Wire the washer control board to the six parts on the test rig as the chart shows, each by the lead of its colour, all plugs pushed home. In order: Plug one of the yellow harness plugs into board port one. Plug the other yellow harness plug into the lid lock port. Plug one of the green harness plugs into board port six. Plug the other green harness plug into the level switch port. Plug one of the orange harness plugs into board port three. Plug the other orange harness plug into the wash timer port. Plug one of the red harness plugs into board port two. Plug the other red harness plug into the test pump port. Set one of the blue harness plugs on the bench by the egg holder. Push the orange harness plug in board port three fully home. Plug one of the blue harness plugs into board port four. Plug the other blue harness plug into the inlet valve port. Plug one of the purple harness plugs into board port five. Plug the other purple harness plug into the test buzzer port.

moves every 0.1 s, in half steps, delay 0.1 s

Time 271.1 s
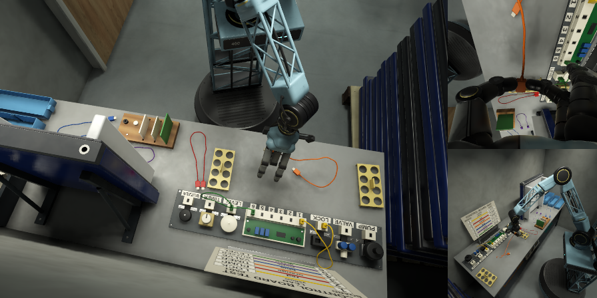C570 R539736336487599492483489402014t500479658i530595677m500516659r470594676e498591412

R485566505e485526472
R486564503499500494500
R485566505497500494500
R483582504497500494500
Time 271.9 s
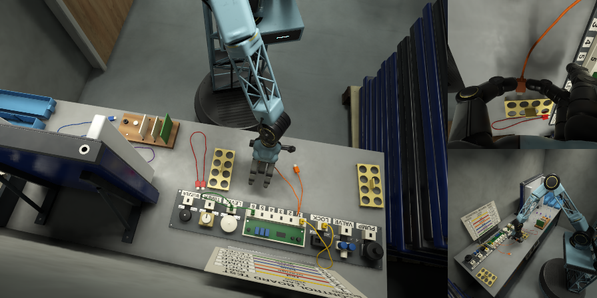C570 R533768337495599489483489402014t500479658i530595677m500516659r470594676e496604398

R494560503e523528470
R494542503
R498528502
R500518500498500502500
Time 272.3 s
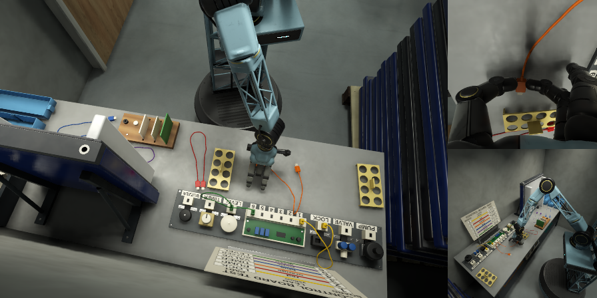C570 R532779338495599488483487402014t500479658i530595677m500516659r470594676e499611391

R500512500
hold
R498502500498500500500
hold
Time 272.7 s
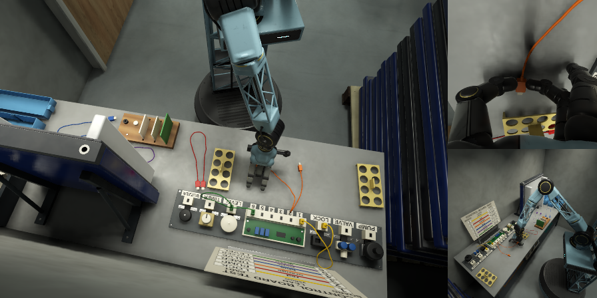C570 R532781338495599487483486402014t500479658i530595677m500516659r470594676e502612389

hold
hold
hold
hold
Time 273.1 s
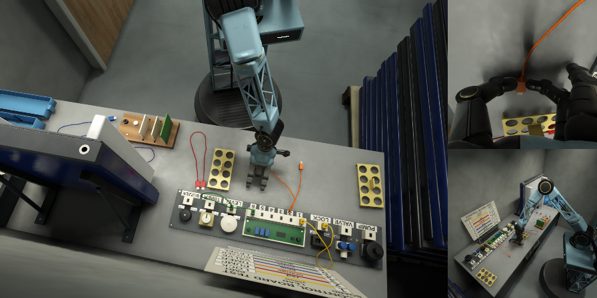C570 R532782337495599487483486403014t500479658i530595677m500516659r470594676e503612390

hold
hold
R500504500
R500510500
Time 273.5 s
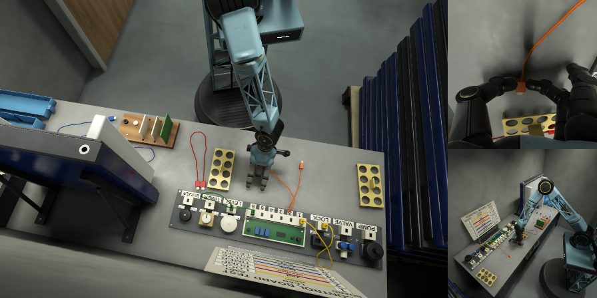C570 R532782337495599487483486403014t500479658i530595677m500516659r470594676e503612390

R502514500
R502512500
R500512500
R498512500
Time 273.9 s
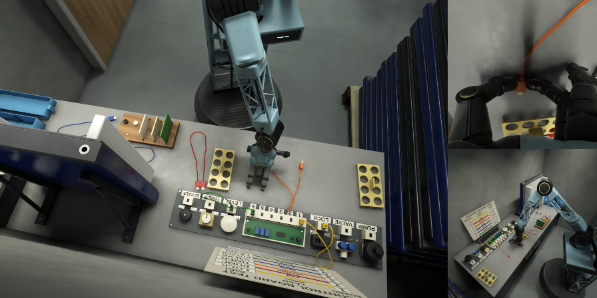C570 R532784337495599487483486403014t500479658i530595677m500516659r470594676e504613388

R500500500
hold
hold
hold
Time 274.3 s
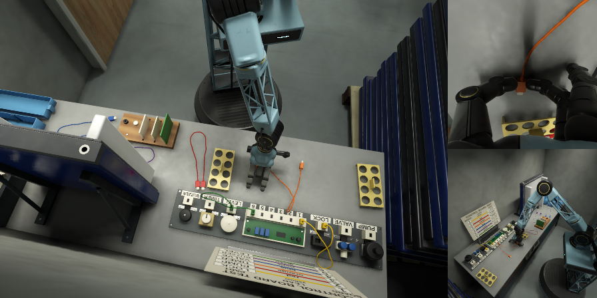C570 R532784337495599487483486403014t500479657i530595677m500516659r470594676e504613388

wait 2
Rt500517490m500476487
R498500500t500508496m500488495
Rt500499500m500499500
Rm500501500
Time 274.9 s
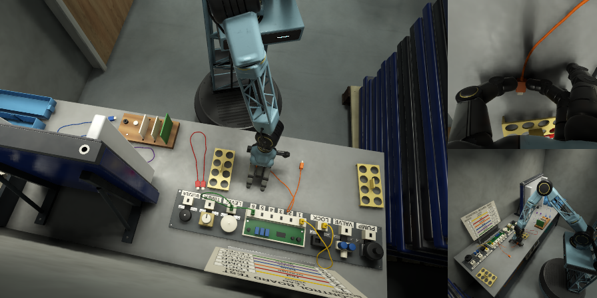C570 R532784337495599486483486403014t500479658i530595677m500516659r470594676e504613388

hold
Rt500499499
Rt500498500i500502499m500501500r500502499
Rt500494500i500507496m500506500r500507497
Rt500491500i500517491m500511500r500518490
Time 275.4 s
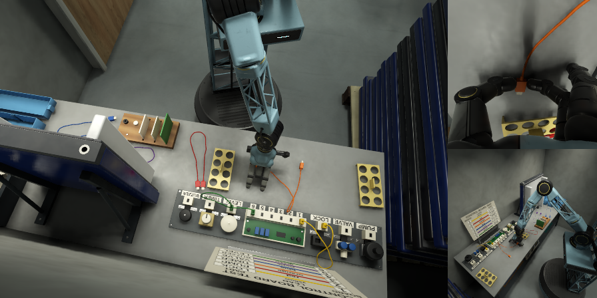C570 R532784337495599486483486403018t500477657i530595677m500518660r470594676e504613388

Rt500494500i500519488m500509500r500520489
Rt500497500i500516489m500505500r500519488
Ri500513490m500501500r500512491
Ri500510492r500508493
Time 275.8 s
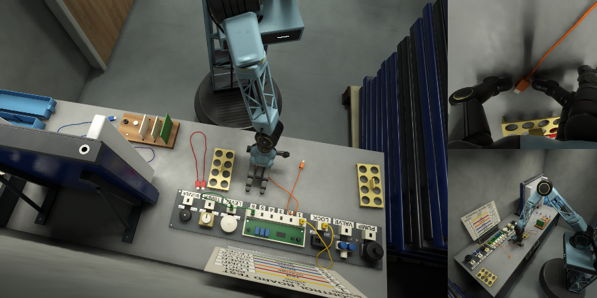C570 R532784337495599487483486403035t500470657i530614665m500528660r470616664e504613388

Rt500501501
Ri500503497r500503497
Rr500502499
Ri500501499
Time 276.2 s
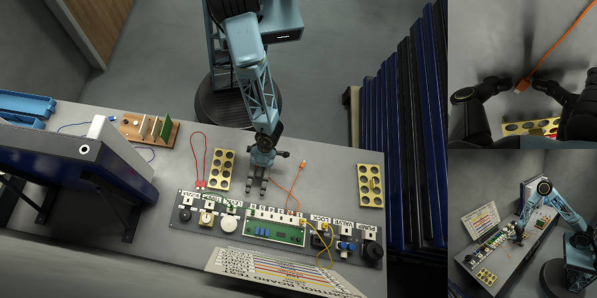C570 R532784337495599487483486403034t500470658i530623658m500528660r470623658e504613388

hold
hold
hold
R500498500502504504500
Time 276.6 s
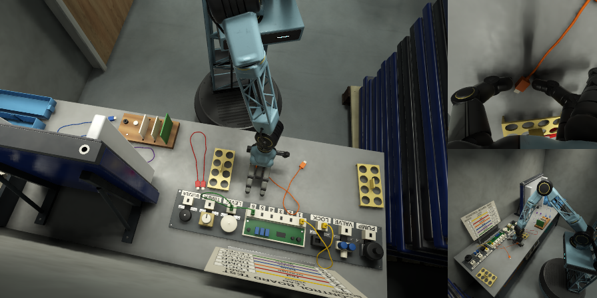C570 R532784337495599487483486402034t500471658i530624657m500528660r470625657e504613388

R502496500505510509500
R502492498509518515500
R504490498510526521500
R504486496513536527500
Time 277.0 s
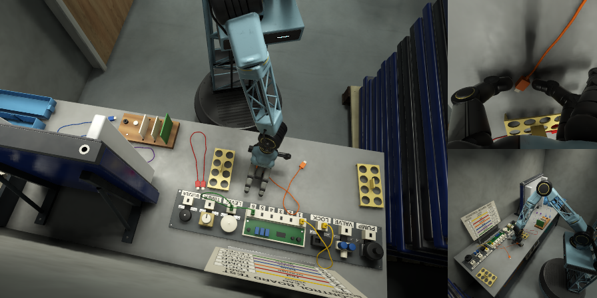C570 R532783337489599490477488403034t500471658i530624657m500528660r470625657e506614387

R504484498517544534500
R500484496519550536500e553540471
R500484496519550534500
R500486496517544530500
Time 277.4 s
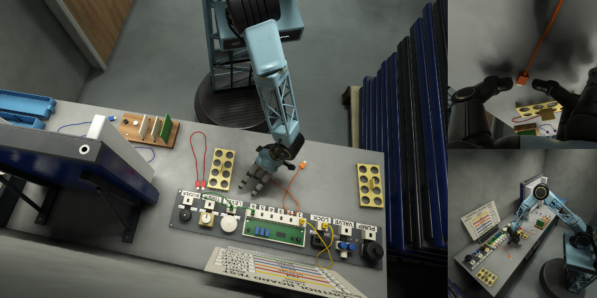C570 R532780337469595506452490413034t500471658i530624657m500528660r470625657e517618384

R498488496514536525500
R498492498510524519500
R498496498507516511500
R500498498504508504500
